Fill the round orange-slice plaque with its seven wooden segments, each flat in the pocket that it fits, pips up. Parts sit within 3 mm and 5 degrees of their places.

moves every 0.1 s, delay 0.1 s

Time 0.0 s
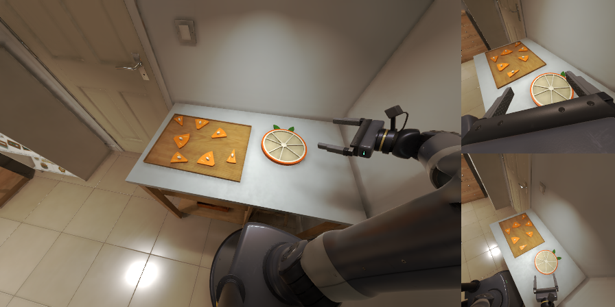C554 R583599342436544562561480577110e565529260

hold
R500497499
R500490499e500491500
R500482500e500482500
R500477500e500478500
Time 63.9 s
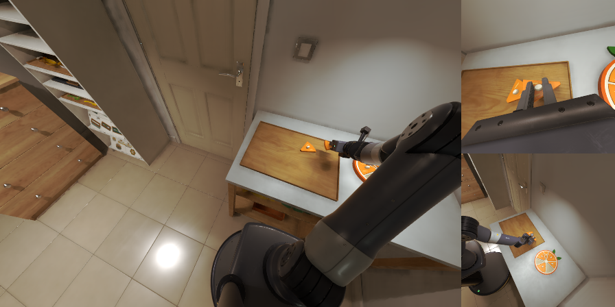C554 R633653373507566575599504487019e590550289

R544502467504479502500
R543503466502478501500
R544506465500476498500
R544508465499475496500
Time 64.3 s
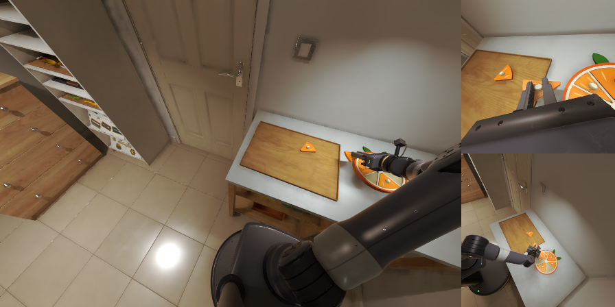C554 R653654358481562576598506520019e610561281

R541512467498475495500
R536514471496478494500
R525514479496484495500
R514513488498491497500
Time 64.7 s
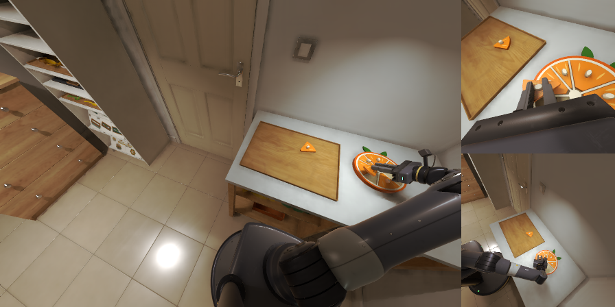C554 R671659343460567562585501553019e625582277

R506509495499496498500
hold
R499499500
hold
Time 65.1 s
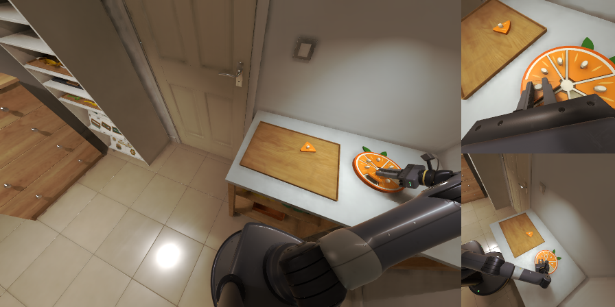C554 R675664340456570557580500560019e628590277

hold
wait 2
R498498500
hold
R498499500
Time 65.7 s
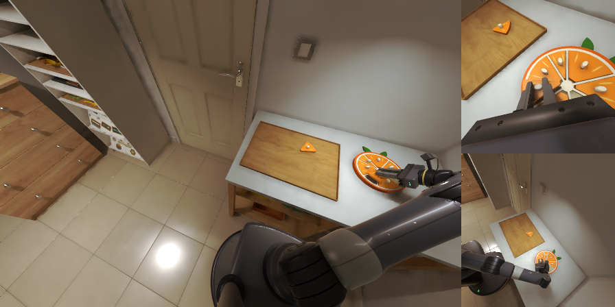C554 R675663340457570557580500560019e628590277

hold
hold
R500504498
R500509496
R500510496
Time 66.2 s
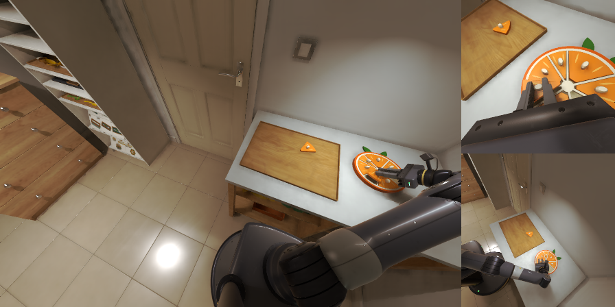C554 R675664340457570557580500560019e628590277

R500507498
R499506500
R499506500
R499505500
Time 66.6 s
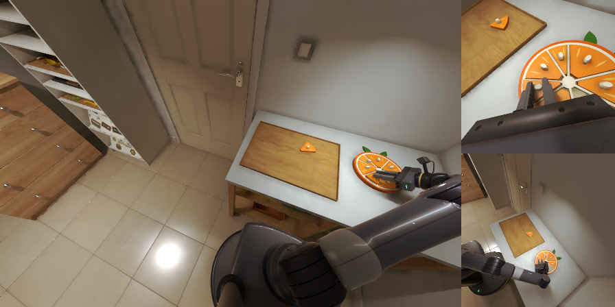C554 R675668339457570557580500560019e629592277

R499504499
hold
hold
hold
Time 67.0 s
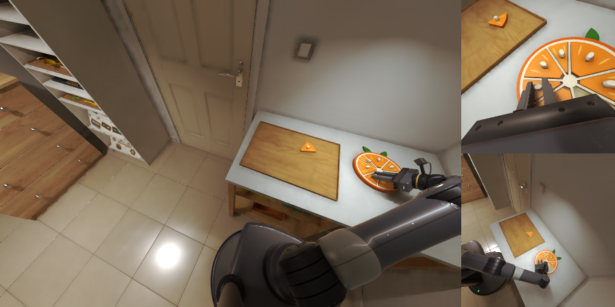C554 R675670339457569557580500560019e629593277

R500499500500499500514
hold
R499499500500500500500
hold
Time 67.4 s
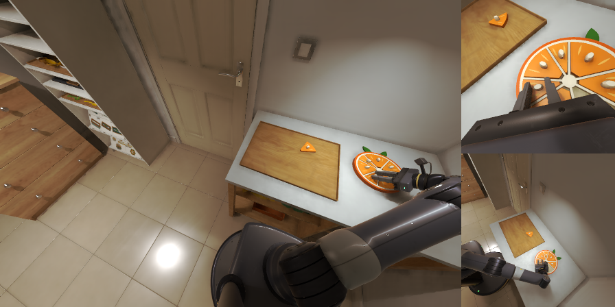C554 R675670339456570557579500561033e630594277

R499494500
R499486500
R490478505500501500500
R475475513501504501500
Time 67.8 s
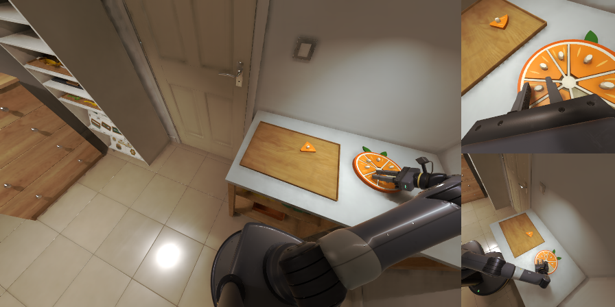C554 R675668340456570557580500561033e629592277

R462476522501506502500
R453480528500507502500
R449486531499507502500
R448490531499507501500
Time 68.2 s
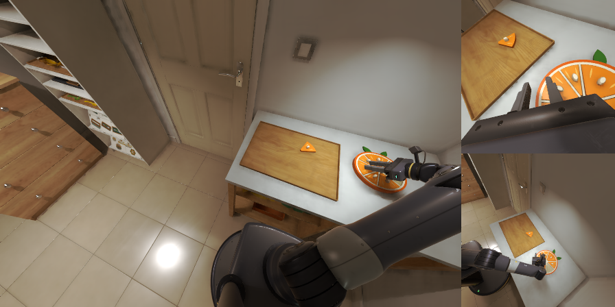C554 R660658349460568561584502554033e619574280

R447493531500507500500
R447495530499506499500
R448499530499505498500
R447501531499505498500
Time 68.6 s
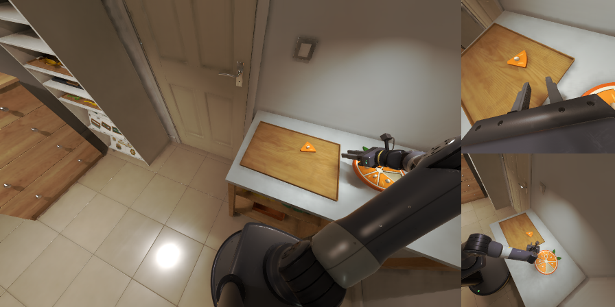C554 R638655362466569564589502545033e605560286

R450504529499504498500
R454507527498503497500
R464510521498502498500
R477512512498501499500
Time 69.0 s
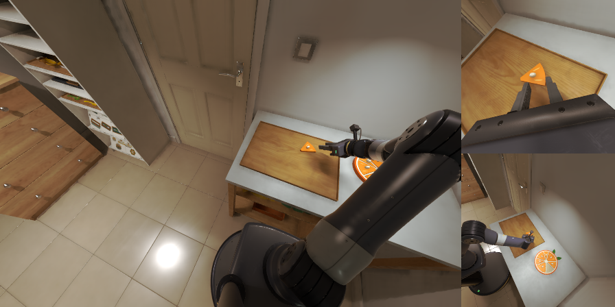C554 R619657374472571565592500540033e593555294

R489510505499501500500
R496504501
hold
hold
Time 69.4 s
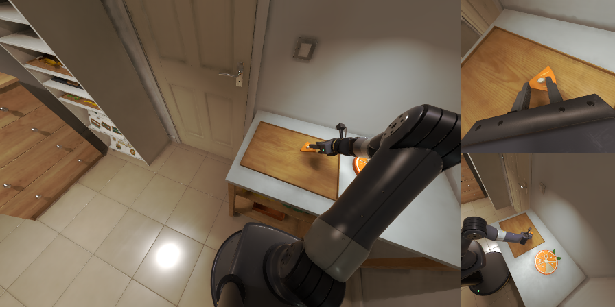C554 R610661379474573564593500538033e590556297

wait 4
R500508504
R499517510
R497522512
R497520511
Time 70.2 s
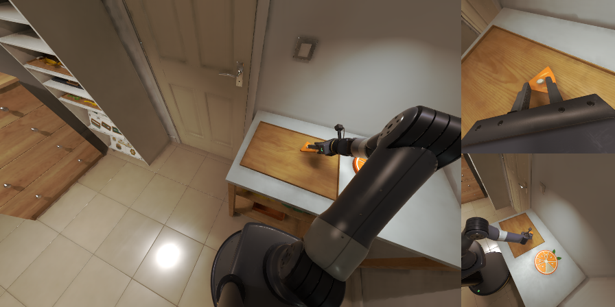C554 R610665381474573564593500538033e591559300

R497515508
R498510505
R499504502
R499501500
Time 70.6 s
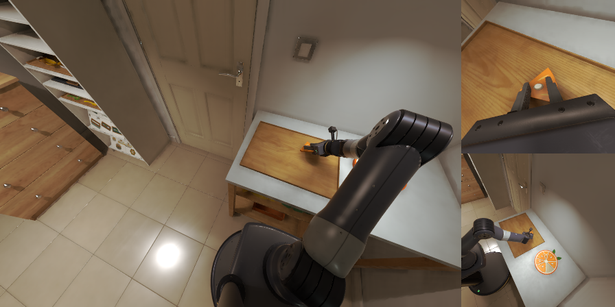C554 R608672385474573564593500538033e592564304

hold
R499501499500500500467
hold
hold
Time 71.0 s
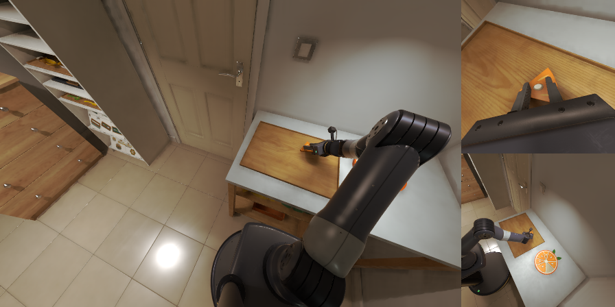C554 R608672385474572564593500538028e592564304

hold
hold
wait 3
R500493499
R503484498500501500500
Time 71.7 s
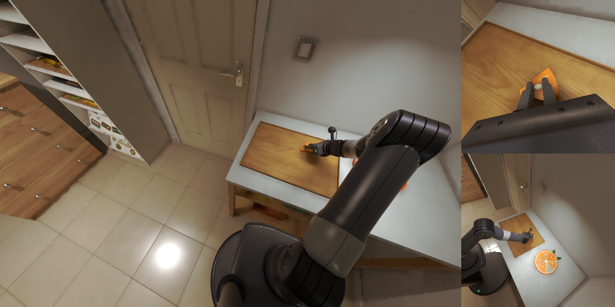C554 R608672385474572564593500538019e592564304

R516477492500505499500
R531475484500510499500
R544478478500514499500
R551484475499516500500
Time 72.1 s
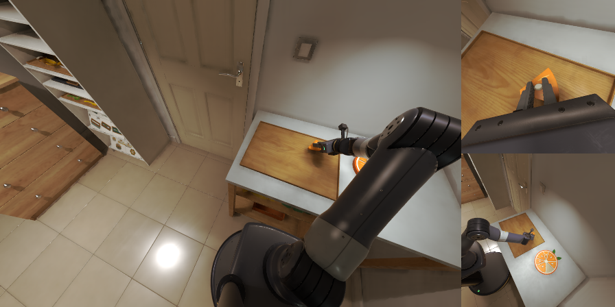C554 R618663381482573566596499528019e592559299

R554488473498517500500
R556491472498518500500
R556493472499518500500
R555495473499518500500
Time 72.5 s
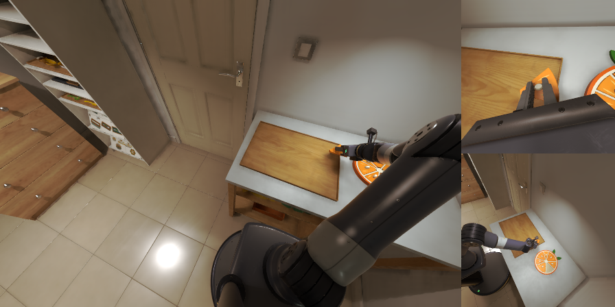C554 R639658371497574567600500505019e597556290

R555497472499518500500
R556498471500517499500
R556499472501516499500
R556500472501517499500
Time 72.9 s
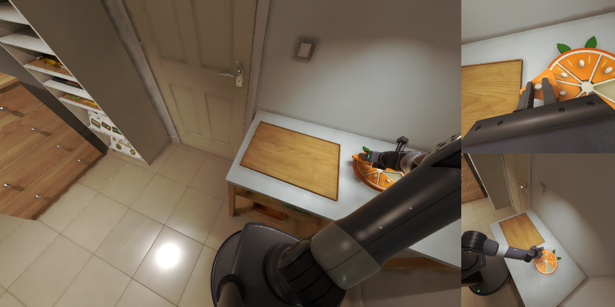C554 R667657358516574565597500476019e604557284

R555502472501517499500
R554504472501516499500
R550506474501514499500
R543508477501512499500
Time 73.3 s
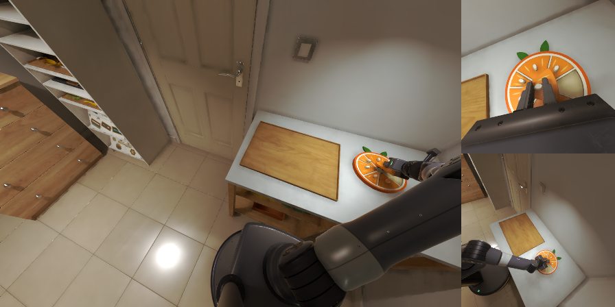C554 R691659346532573560589500453019e612563279

R528510484500508499500
R516511491500505499500
R506506496
R501502498500501500500
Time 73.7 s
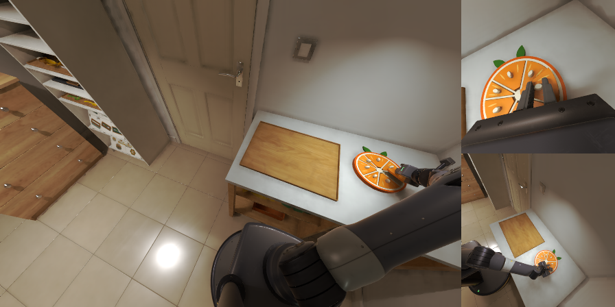C554 R702663340539572557583500444019e618569278

hold
hold
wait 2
R498499500
hold
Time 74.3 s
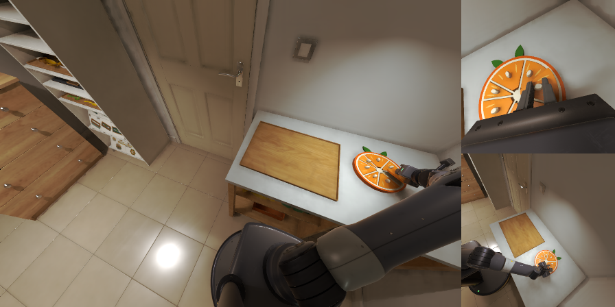C554 R702663340539573557583500444019e618570278

hold
R499499500
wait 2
R500504499
R501509499
R501509499
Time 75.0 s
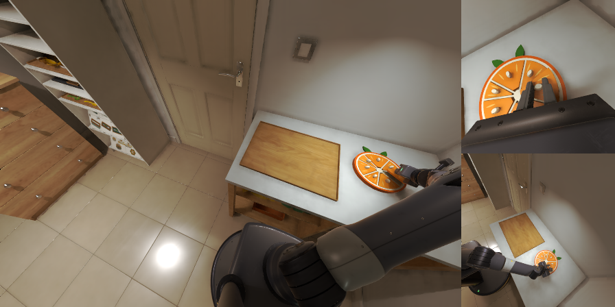C554 R702664340539573557583500444019e618570278

R500507499
R499506500
R499505500
R499504500
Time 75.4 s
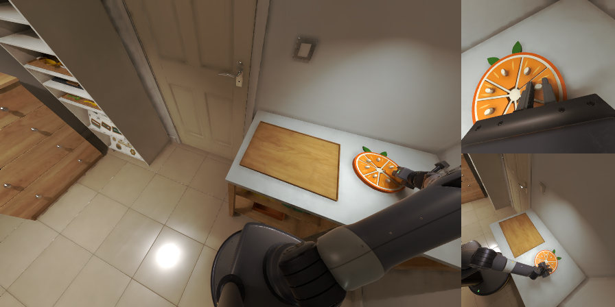C554 R702668340539573557583500444019e620573278

R499504499
hold
hold
hold
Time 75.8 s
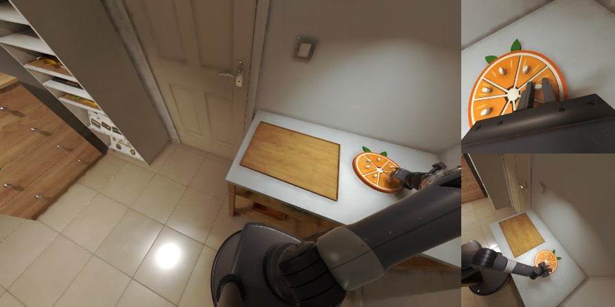C554 R702670340539573557583500444019e620574279

R500500500500500500514
hold
R499499500
hold
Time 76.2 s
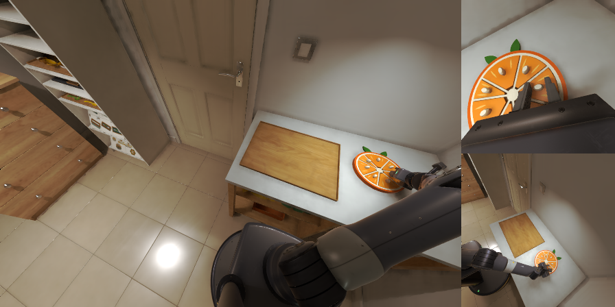C554 R703670340539573557583500444033e620574279

R499495499
R499488499
R497478497
R494469494
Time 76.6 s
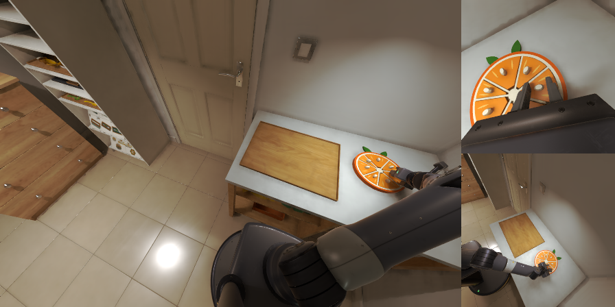C554 R702668340539573557583500444033e620573278

R489462487500500500540
R483459480500500500540
R479460476500500500540
R479467476500500500540
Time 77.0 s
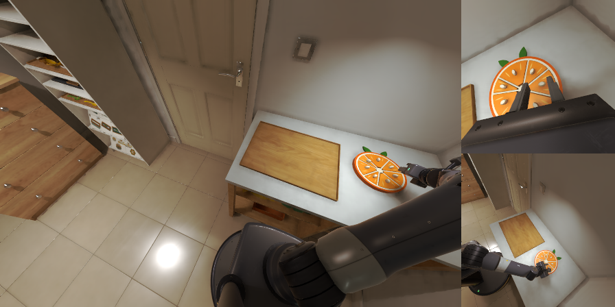C554 R698653335539572557583500444042e612560273

R481473478500500500540
R485481483500500500540
R491490490500499501540
R496496496500499501532
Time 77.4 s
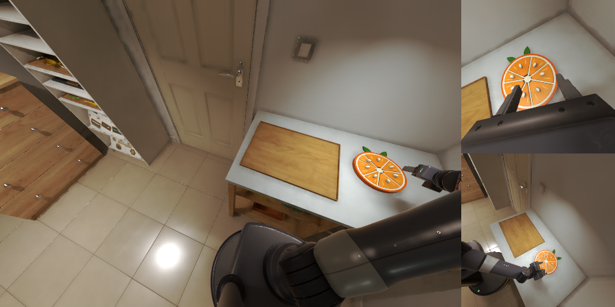C554 R690641326539572557583499444078e604549267

R499499499500500500500
hold
hold
hold
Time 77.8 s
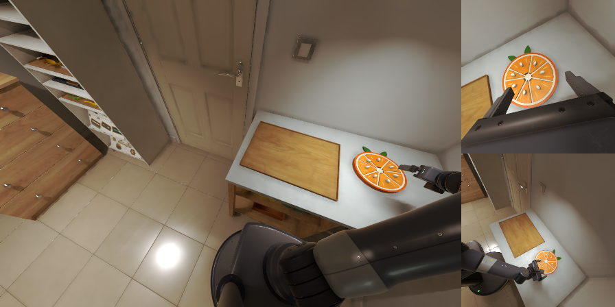C554 R689640324539572557583500444110e603548266

hold
hold
hold
hold
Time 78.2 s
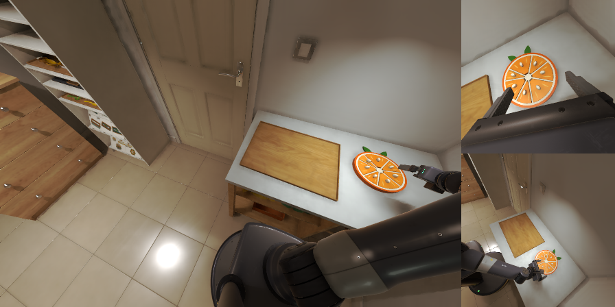C554 R689640325539572557583500444110e603548266

hold
hold
hold
hold
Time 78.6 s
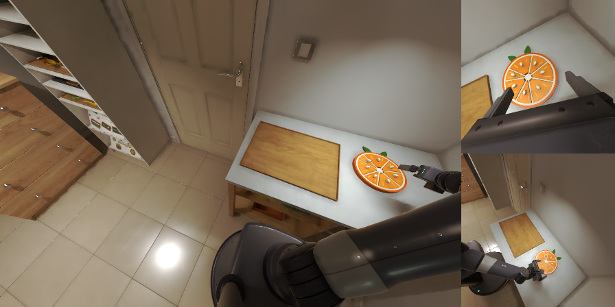C554 R689640325539572557583500444110e603548266

done
